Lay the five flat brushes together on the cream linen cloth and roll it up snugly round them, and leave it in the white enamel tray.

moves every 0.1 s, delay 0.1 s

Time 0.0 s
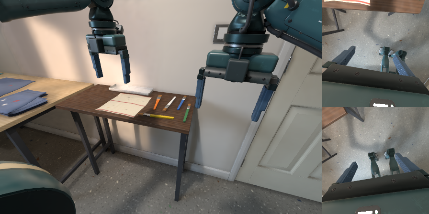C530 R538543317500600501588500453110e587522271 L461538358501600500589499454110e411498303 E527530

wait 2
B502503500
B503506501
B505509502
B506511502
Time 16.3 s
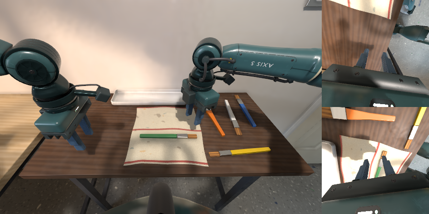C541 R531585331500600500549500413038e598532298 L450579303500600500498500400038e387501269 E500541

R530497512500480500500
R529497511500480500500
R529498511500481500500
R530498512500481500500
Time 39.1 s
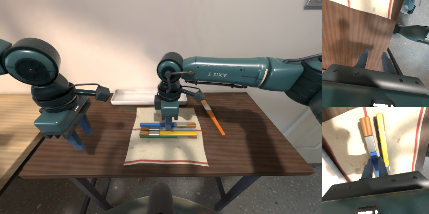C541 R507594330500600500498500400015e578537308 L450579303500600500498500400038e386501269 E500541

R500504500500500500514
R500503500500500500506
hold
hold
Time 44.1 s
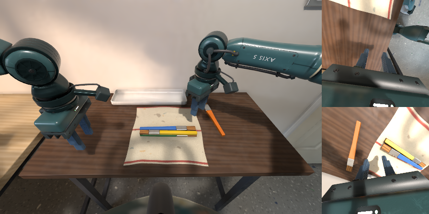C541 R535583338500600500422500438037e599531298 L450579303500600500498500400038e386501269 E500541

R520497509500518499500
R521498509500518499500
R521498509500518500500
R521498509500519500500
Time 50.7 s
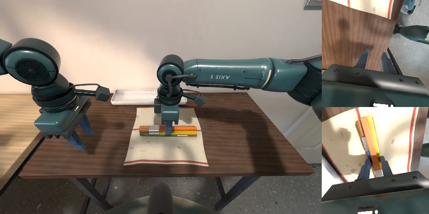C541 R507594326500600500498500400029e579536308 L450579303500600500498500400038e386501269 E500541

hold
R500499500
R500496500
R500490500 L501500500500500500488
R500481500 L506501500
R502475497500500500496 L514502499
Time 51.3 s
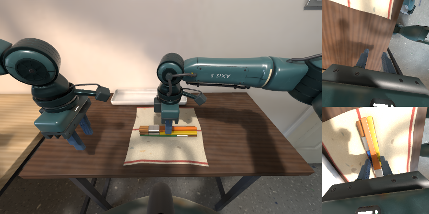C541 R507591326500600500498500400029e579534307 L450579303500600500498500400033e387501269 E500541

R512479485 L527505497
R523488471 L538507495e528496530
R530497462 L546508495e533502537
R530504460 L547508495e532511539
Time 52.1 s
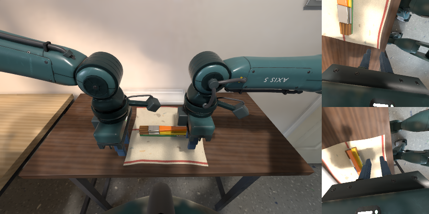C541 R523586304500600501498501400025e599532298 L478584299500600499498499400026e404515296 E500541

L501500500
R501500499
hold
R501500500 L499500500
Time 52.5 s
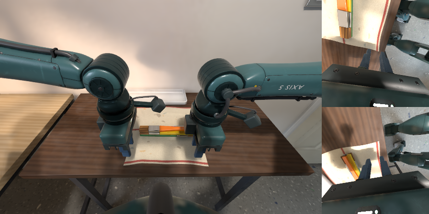C541 R525586301500600500498500400025e600532297 L478584300500600500498500400026e404516296 E500541

R502501498 L494498500e494494494
R504501495499500500500 L487496500e490486487
R505501493 L475492500e481481476
R505501493 L464489501e472480466
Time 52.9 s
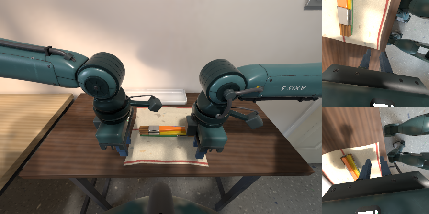C541 R526586300500600499498499400025e602532296 L475583300500600500498500400026e400511291 E500541

R504501495 L458487501e466490463
L458487500e466498463
L467490500e476499470
L479494500500500501500e486499480
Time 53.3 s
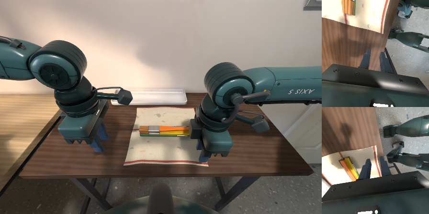C541 R528587298500600500498500400025e603533295 L458578300501600500498500400026e386509276 E500541

L490497501
hold
hold
L500500500
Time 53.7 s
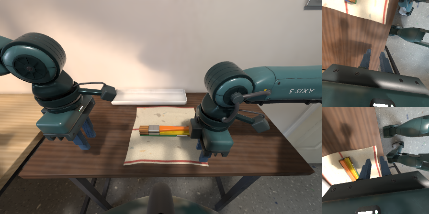C541 R528587298500600499498499400025e603532295 L454577300500600500498500400026e385509273 E500541

hold
L499500500
L497499501501499500500
L494499502501497500500
L491498503501496500500e496498492
L488497504501494500500e495497489
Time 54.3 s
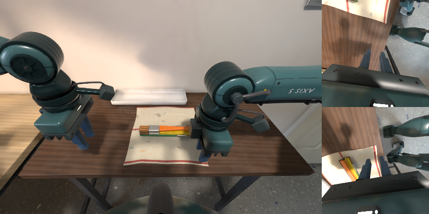C541 R528587298500600499498499400025e603532295 L452576301500600501500501400026e383509271 E500541

L485496505502492500500e493498486
L482497505502491500500e491501484
L479496504502490500500e490502481
L478496503502489499500e488503478
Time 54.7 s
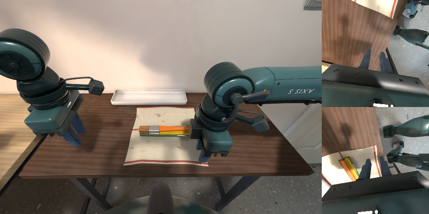C541 R528587298500600499498499400025e603533295 L445575303500600503512503401026e379509264 E500541

L476496503502488499500e487505477
L475496503502487498500e487508476
L476497501502486497500e487510474
L476499500502486496500e487514474
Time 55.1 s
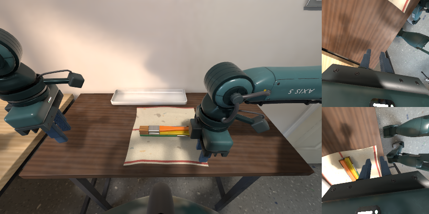C541 R528587298500600499498499400025e603533295 L435573304502600506530506405026e374512254 E500541

L478501499501486494500e487518474
L481502499500487493500e487521476
L484504498500487492500e489524478
L488506498500488491500e490529481
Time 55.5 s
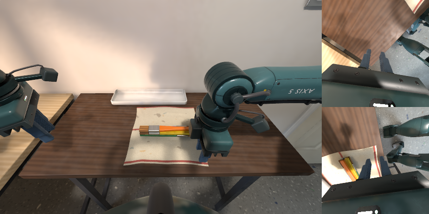C541 R528587298500600499498499400025e603532295 L427574304510599509549503413026e368522244 E500541

L493508498500490490500e491534484
L499510499499492489500e493537490
L505511500499493488500e496537495
L511511501498495488500e498537499
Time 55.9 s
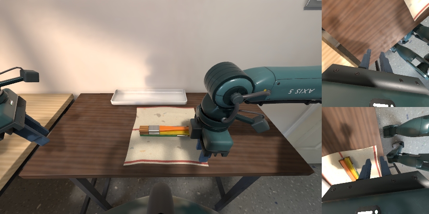C541 R528587298500600499498499400025e603533295 L424577303524597510560494420026e365537239 E500541

L518510502498498488500e500538507
L523510503497500489500e503538514
L529508505498503489500e506536520
L533506505498505490500e508533524
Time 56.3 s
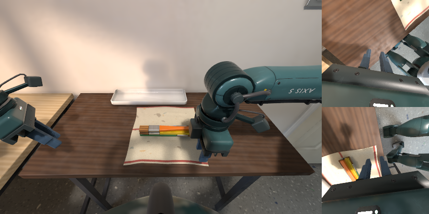C541 R528587298500600500498500400025e603532295 L432581304540591508560481422026e366553244 E500541

L538504504498507491500e511530530
L540501504499509493500e514524535
L542500502499511495500e516518538
L542498500500512497500e518511540
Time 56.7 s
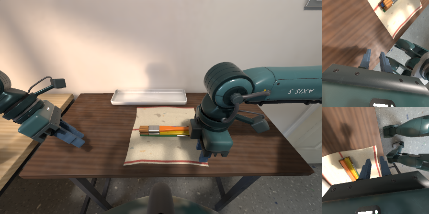C541 R528587298500600499498499400025e603532295 L448583306551586500548472417026e372564258 E500541

L542497498500512499500e520505541
L540496497501513502500e521500542
L537496495502513504500e523494541
L534497493502514505500e523489539
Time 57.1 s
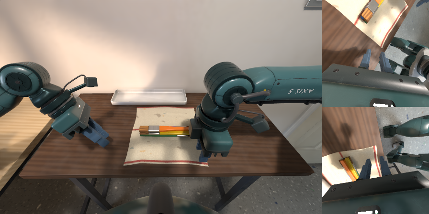C541 R528587298500600500498500400025e603532296 L466582305549586491532473409026e381564276 E500541

L531497492503513506500e524486536
L527498493504512508500e524481534
L522500493504511509500e524478530
L518501493504510510500e522476526
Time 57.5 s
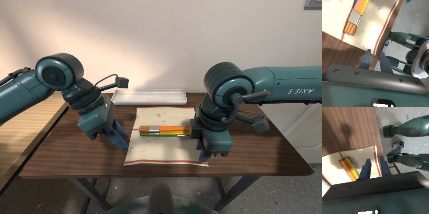C541 R528587298500600499498499400025e603532296 L478581302538592487517479404026e392557291 E500541

L514501494505510511500e522475523
L512502495506509511500e521474520
L509502496505507510500e519475516
L505502497505506510500e518477514
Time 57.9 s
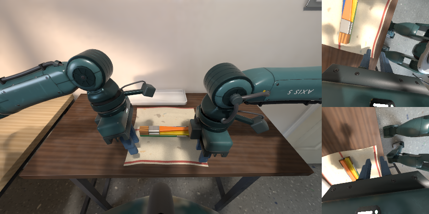C541 R528587298500600499498499400025e603533296 L484582299521597490506488401026e401546299 E500541

L503502499505505510500e517479511
L502502500505504509500e517482509
L501501500504503507500e514483506
L500502500504502506500
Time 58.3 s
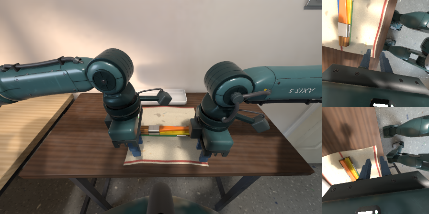C541 R528587298500600500498500400025e603533296 L485583299507600496500496400026e408538303 E500541

L500501500503502505500e508487503
L500501500502502504500
hold
hold
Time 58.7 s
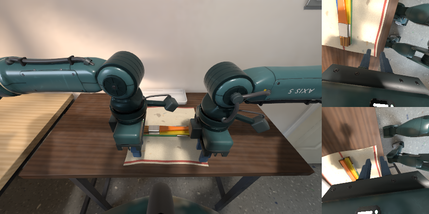C541 R528587298500600499498499400025e603532296 L485583299500600500498500400026e410534304 E500541

L499500501
hold
L500500500
hold
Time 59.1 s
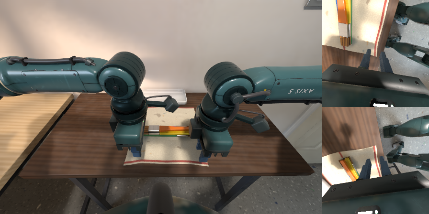C541 R528587298500600499498499400025e603532295 L485583299500600500498500400026e410534304 E500541

hold
R500505500 L500507499501500500503
R500512500 L500515499
R500521500501500500500 L500527499501500501496
R499527500 L500535498501500501500
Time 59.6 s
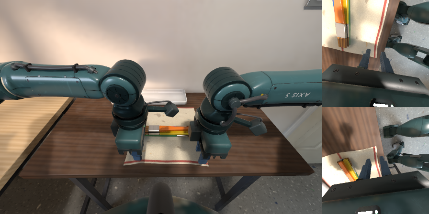C541 R528591298500600500498500400025e603535296 L485589299500600501498501400025e411537304 E500541

R499524499 L500532498501500500500
R500516499 L499522500e499509500
R500511500 L499514500
R500509501 L500510501
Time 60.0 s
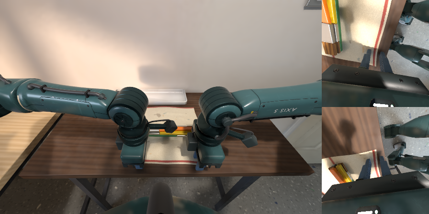C541 R528599298500600501498501400025e602539297 L485600298500600502498502400025e410543305 E500541

R501507503 L500508503
R501507506500500500493 L500508506499500500493
R501507508 L500508508
R501507507499501500488 L500508508500500501489
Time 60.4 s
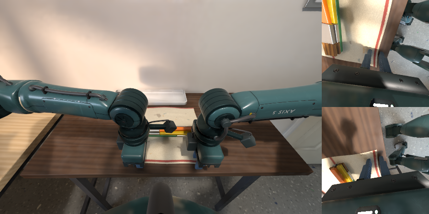C541 R528600300500600502498502400018e603540297 L485600300500600502498502400018e410543305 E500541

R501507506 L500508506
R501507504498500500496 L500508504499500500496
L500508504499500500500
hold
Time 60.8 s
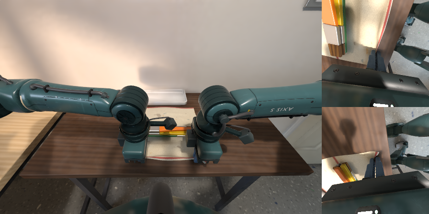C541 R528599302500600502498502400004e603540297 L485600302500600502498503400003e410543305 E500541

hold
hold
hold
hold
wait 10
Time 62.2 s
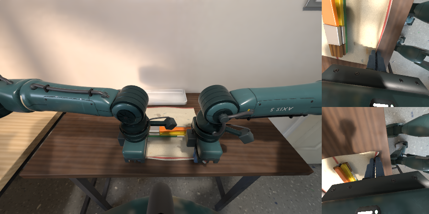C541 R528599302500600502497502400004e603540297 L485600302500600502497502400003e410543305 E500541

hold
hold
hold
hold
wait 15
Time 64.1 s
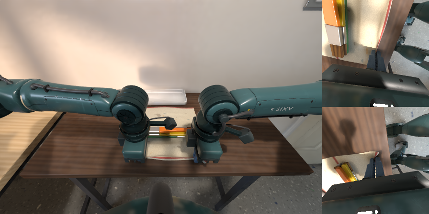C541 R528599302500600502497502400004e603540297 L485600302500600502497502400003e410543305 E500541

hold
hold
hold
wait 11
R501507501499500500495 L500508501499500500495
